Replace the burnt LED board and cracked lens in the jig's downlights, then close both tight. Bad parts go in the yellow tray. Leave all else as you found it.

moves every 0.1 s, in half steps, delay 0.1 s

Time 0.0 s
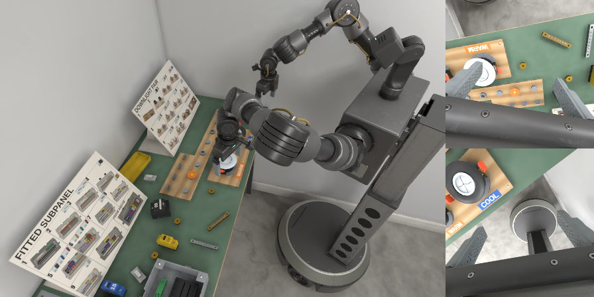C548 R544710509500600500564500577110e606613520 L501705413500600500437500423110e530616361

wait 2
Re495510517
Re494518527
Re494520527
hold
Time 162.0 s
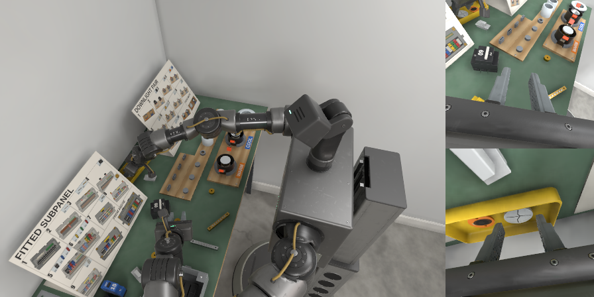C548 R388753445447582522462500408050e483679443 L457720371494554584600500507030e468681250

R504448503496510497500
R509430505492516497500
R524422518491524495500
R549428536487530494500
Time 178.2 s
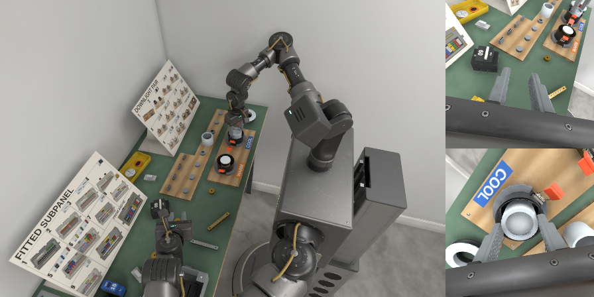C548 R510744495499600501424500435054e556653527 L457719371494554584600500507030e468681250

R502512498
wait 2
R500508500
R499504504498508500500
R499504504498544500500e502498500
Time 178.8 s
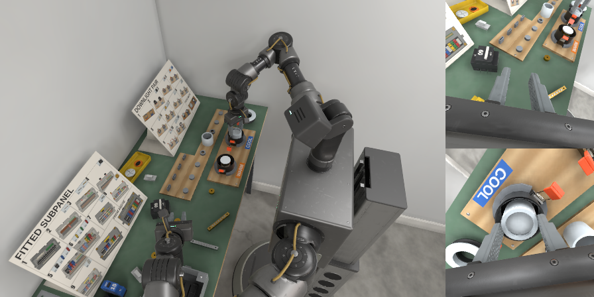C548 R510744495500600501424500435054e556653527 L457720370494554584600500507030e468681250

R500504502500586500500
R500504502500610500500
R500504502500616500500e502504502
R500504502500616502500
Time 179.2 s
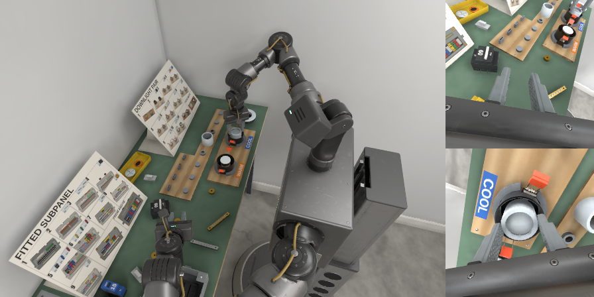C548 R510744495500600500401500488054e556653527 L457720370494554584600500507030e468681250

R500504500500616502500e502500500
R500504500500618500500
R500504502498616500500
R500504502498614500500e502502500
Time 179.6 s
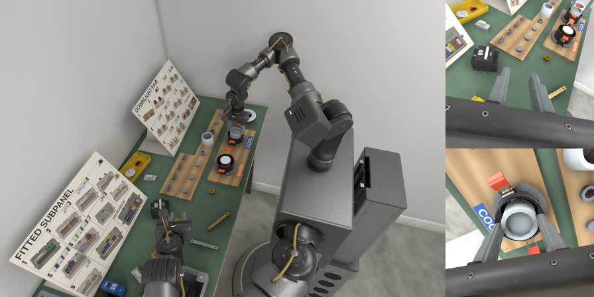C548 R510744495500600500423500564054e556653527 L457720371494554584600500507030e468681250

R500504500500616502500
R500504500500616500500
R500504500500616500500
R500504500500616500500e500502502
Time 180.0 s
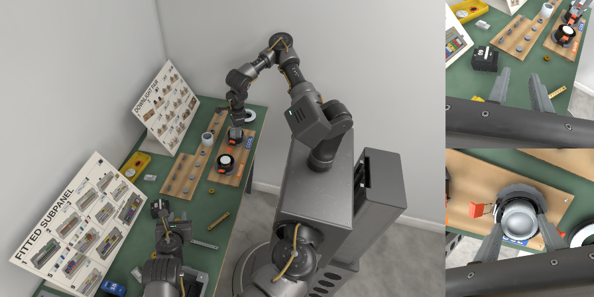C548 R510744495500600500492500600054e556654527 L457720371494554584600500507030e468681250

R500504500500608502500
R500504502500572500500
hold
hold
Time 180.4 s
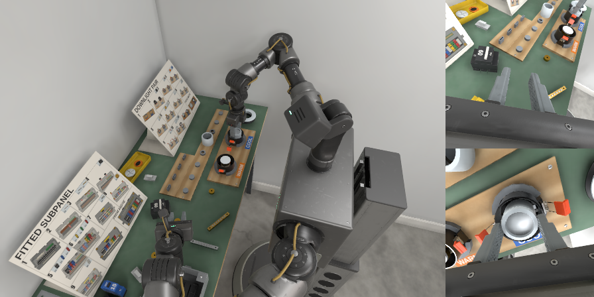C548 R510744495500600500551500586054e556654527 L457719371494554584600500507030e468681250

hold
R500504500500502500510
hold
hold
hold
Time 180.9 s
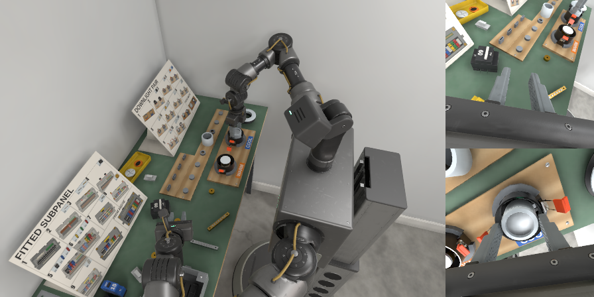C548 R510745495500600500552500586064e556654527 L457720371494554584600500507030e468681250

R500498500500474502500
R502498500500430502500e504494499
R502500500500396500500
R500500500502384500500
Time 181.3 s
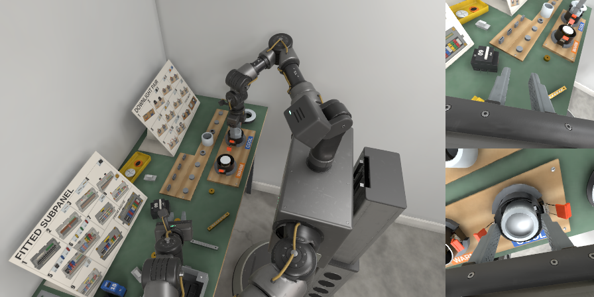C548 R510745495499600500524500597064e557653527 L457720371494554584600500507030e468681250

R498500500502380500500e498498500
R500502500500380500500
R500502500500380498500
R500500500502380500500e496498497
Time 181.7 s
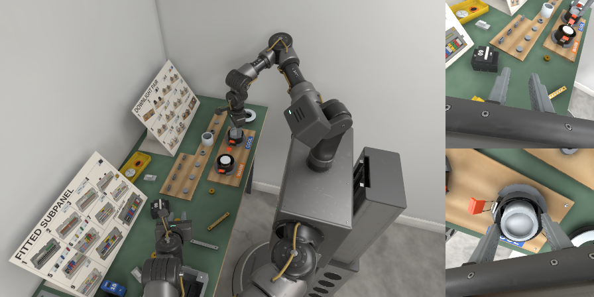C548 R510745495499600500444500583064e557654528 L457720371494554584600500507030e468681250

R500500500502382500500
R500500500500382500500e500494498
R500500500500382500500
R500500500500380500500
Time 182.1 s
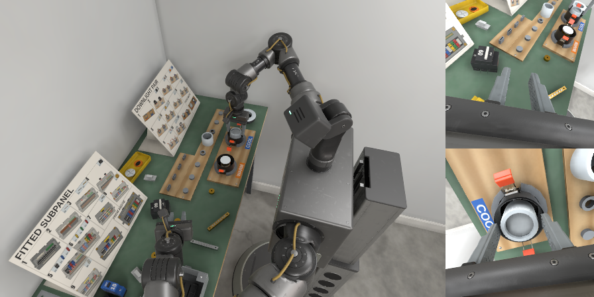C548 R510745495500600500401500514064e556653527 L457720371494554584600500507030e468681250

R502502500502380500500e500498500
R502502500502380500500
R500500500500382500500
R500500500500380500500e502496500
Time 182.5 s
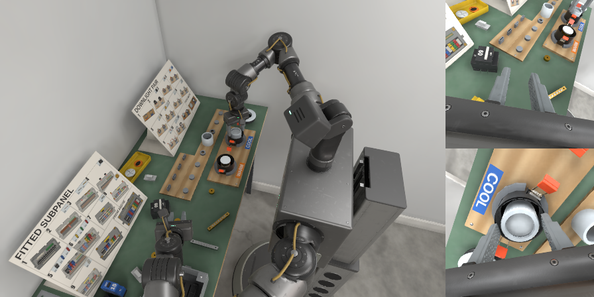C548 R510745495499600500423500436064e556653527 L457720371494554584600500507030e468681250

R500500500500380500500
R500500500502380500500
R500500500500380500500
R500500500500382500500e502498500
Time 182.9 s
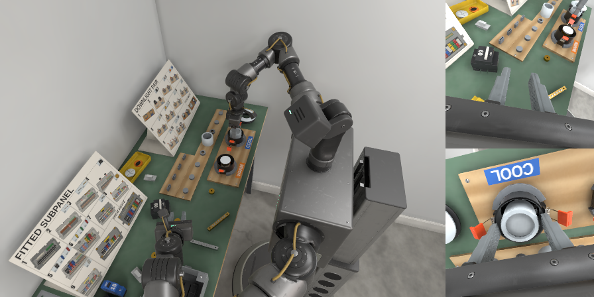C548 R510745495499600500496500400064e556653527 L457720371494554584600500507030e468681250

R500502500500382500500
R500500500502382500500
R500500500500380500500e498496498
R500500500500380500500
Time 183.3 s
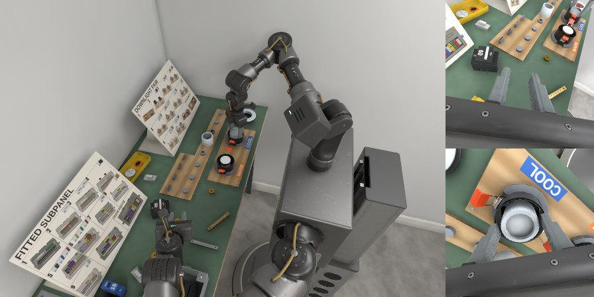C548 R510745495499600500571501430064e556652527 L457720371494554584600500507030e468681250

R500500500500380500500
R502502500500380500500e502496500
R502502500500380500500
R500500500502380500500
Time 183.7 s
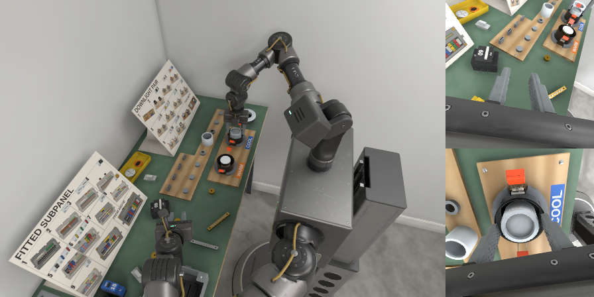C548 R510746495499600500600501507064e556652527 L457720371494554584600500507030e468681250

R500500500502408500500
R500500500500452500500
hold
R500500500500498500500
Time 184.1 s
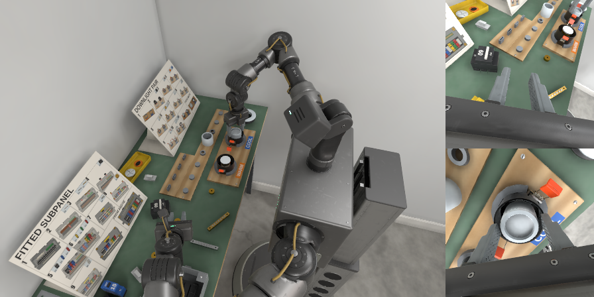C548 R510746495499600500583501556064e556652527 L457720371494554584600500507030e468681250

hold
R500500498500500500460
R500500500500500500460
R500500500500500500460
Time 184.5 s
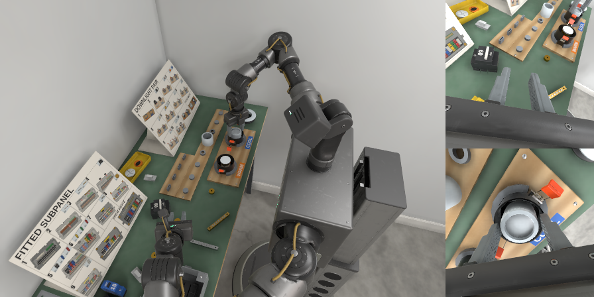C548 R510746495499600500583501556056e556652527 L457720371494554584600500507030e468681250

R500500500500500500490
R500500500500526500490
R500500500500570500490e496496497
R500500500500604500500
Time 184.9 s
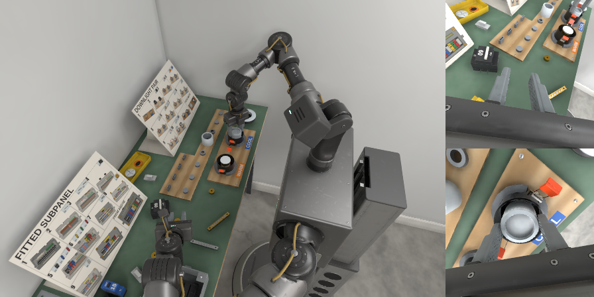C548 R510746495499600500593501538056e556652527 L457720371494554584600500507030e468681250

R500500500500616500500
R500500500498618500500e500504500
R500500500498620500500
R500500500500620502500e502498500
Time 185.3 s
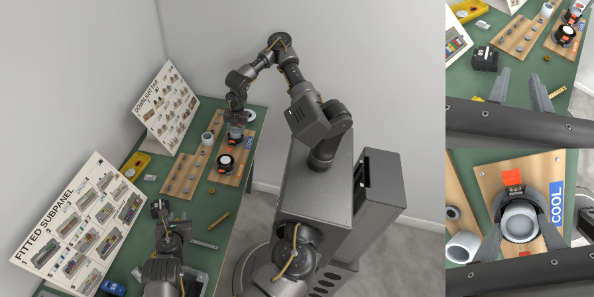C548 R510746495500600500591500458056e556652527 L457720371494554584600500507030e468681250

R500500500500620502500
R500500500500620500500
R500500500498620500500e502500500
R500500500500620500500
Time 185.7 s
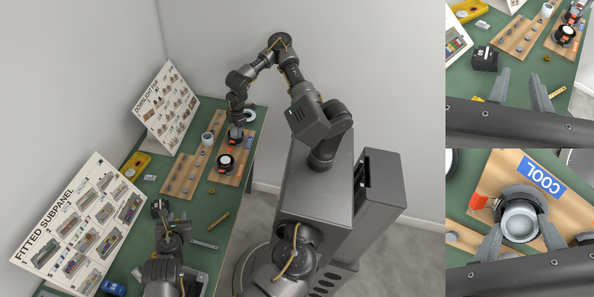C548 R510746495500600500529500404056e556653527 L457720371494554584600500507030e468681250

R500500500500618500500
R500500500500618500500
R500500500500620502500e502500500
R500500500500618502500
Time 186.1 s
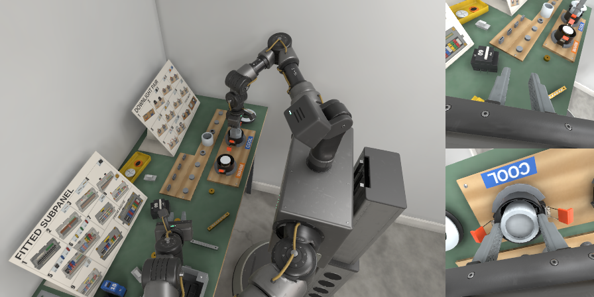C548 R510746495500600500449500414056e556653527 L457720371494554584600500507030e468681250

R500500500500618500500
R500500500500618500500e500500500
R500500500500620500500
R500500500500620500500
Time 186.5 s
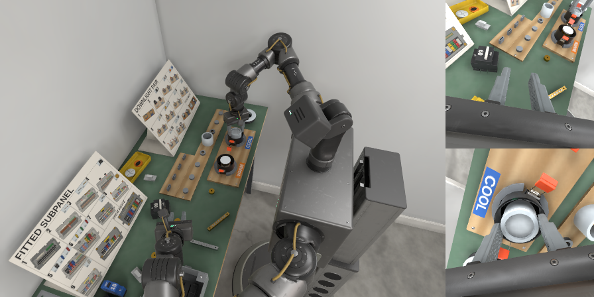C548 R510746495500600500402500480056e556653527 L457720371494554584600500507030e468681250

R500500500500620500500e498500500
R500500500500620500500
R500500500500618500500
R500500500500620502500e502500500
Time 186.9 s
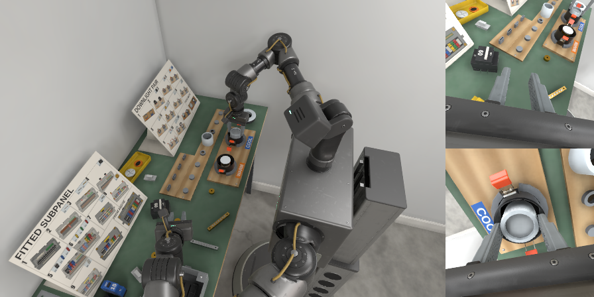C548 R510746495500600500420500559056e556654527 L457720371494554584600500507030e468681250

R500500500500620502500
R500500500500620500500
R500500500498618500500
R500500500498618500500e502502500
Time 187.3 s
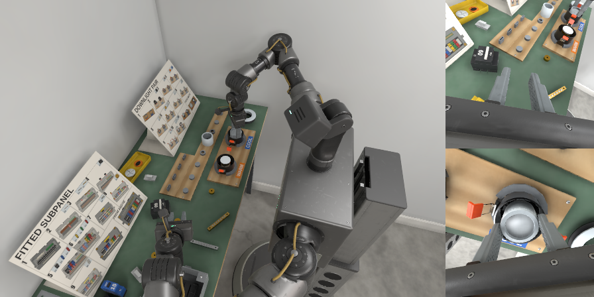C548 R510746495500600500491500600056e556655528 L457720371494554584600500507030e468681250

R500500500500618500500
R500500500500594500500
R500500500500550500500
hold
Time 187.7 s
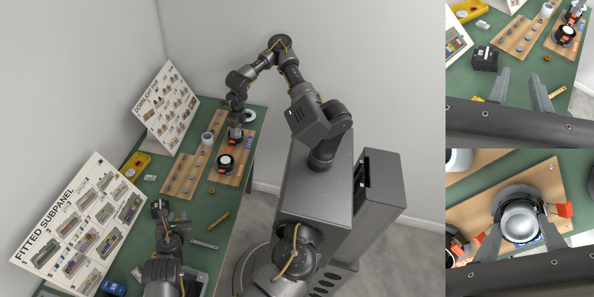C548 R510746495500600500551500586056e556655528 L457720371494554584600500507030e468681250

R500500500500502500500
hold
hold
R500500500500500500510
R500500500500500500508
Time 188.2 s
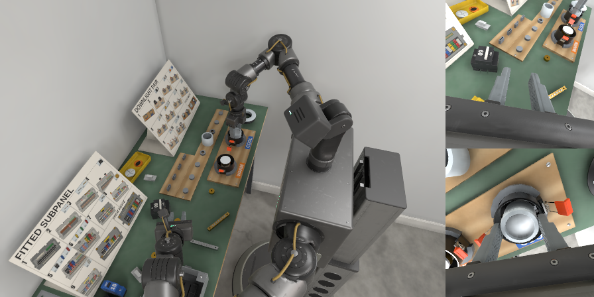C548 R510746495500600500552500586056e556655528 L457720371494554584600500507030e468681250

hold
hold
R500500500500492500500e498492498
R500500500500454500500e498492498
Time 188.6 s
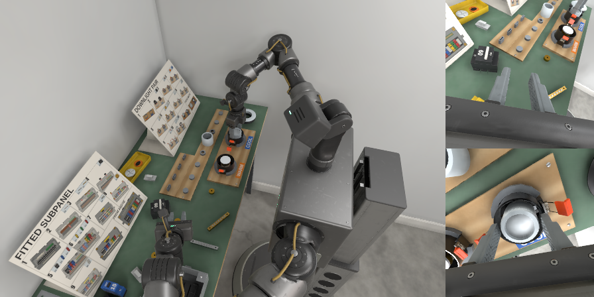C548 R510746495500600500551500586064e556655528 L457720371494554584600500507030e468681250

R500498500502410500500
R500498500502386500500
R500500500500382500500e500498500
R500500500500382500500
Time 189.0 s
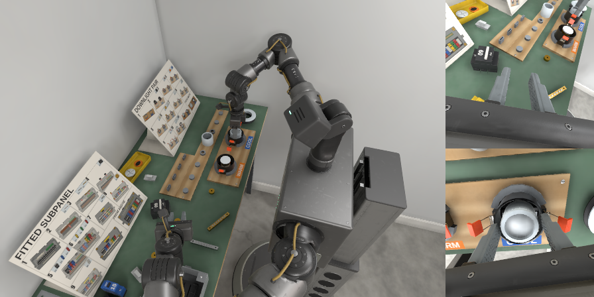C548 R510746495500600500493500600064e556654528 L457720371494554584600500507030e468681250

R500500500500380500500
R500500500500382500500e498496498
R500500500500380500500
R500498500502380500500
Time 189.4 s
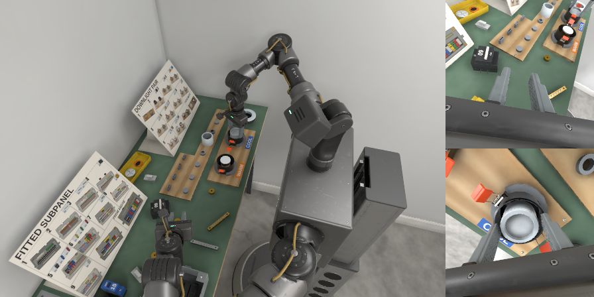C548 R510746495500600500421500562064e556654527 L457720371494554584600500507030e468681250

R502500500502380500500e500498500
R502500500500382500500
R500500500500380500500
R500500500502382500500e500496500
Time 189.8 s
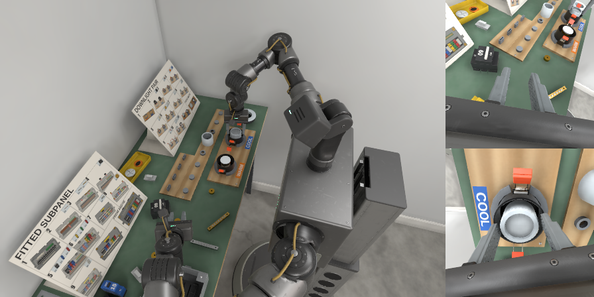C548 R510746495500600500402500483064e556654527 L457720371494554584600500507030e468681250

R500500500502380500500
R500498500500380500500
R500498500500380500500e504496501
R500500500500382500500
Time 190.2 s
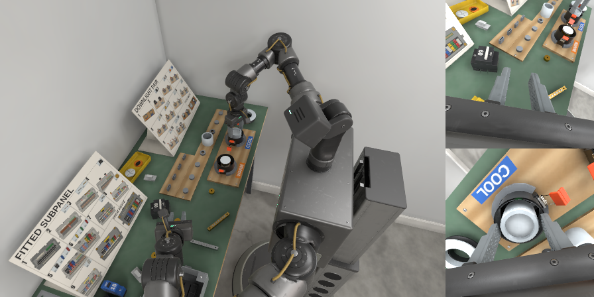C548 R510746495500600500447500415064e556653527 L457720371494554584600500507030e468681250

R500500500502382500500
R500500500500380500500e500498500
R500498500500380500500
R500498500500380500500
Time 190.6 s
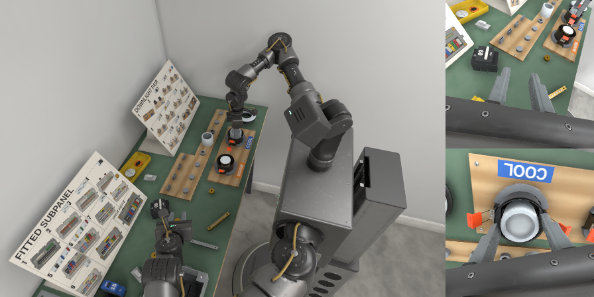C548 R510746495500600500527500404064e556653527 L457720371494554584600500507030e468681250

R500500500500380500500e498496498
R500500500500382500500
R500500500502382500500
R502500498502380500500
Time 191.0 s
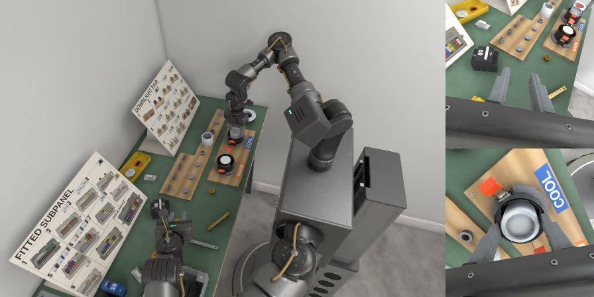C548 R510746495500600500590500456064e556652527 L457720371494554584600500507030e468681250

R502500500500382500500e500496498
R500498500500382500500
R498498500500390500500
R500500500500426500500
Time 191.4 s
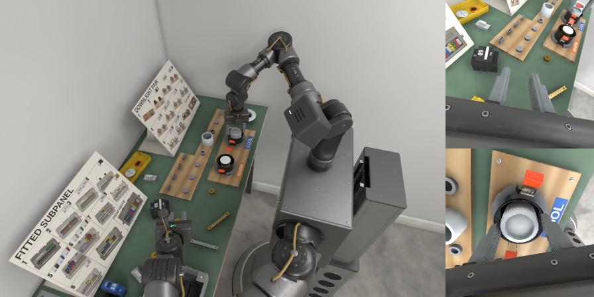C548 R510745495499600500593501537064e556652527 L457720371494554584600500507030e468681250

hold
hold
hold
R500500498500500500460
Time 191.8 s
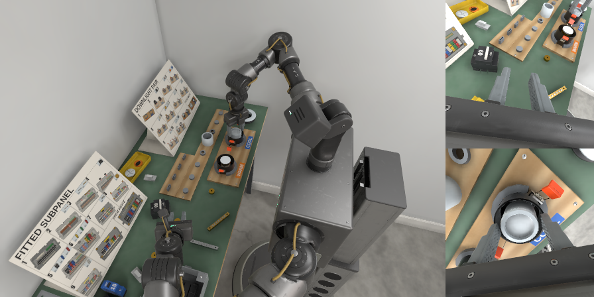C548 R510746495499600500583501556064e556652527 L457720371494554584600500507030e468681250

R500500498500500500460
R500500500500500500460
R500500500500500500460
R500500500500500500490
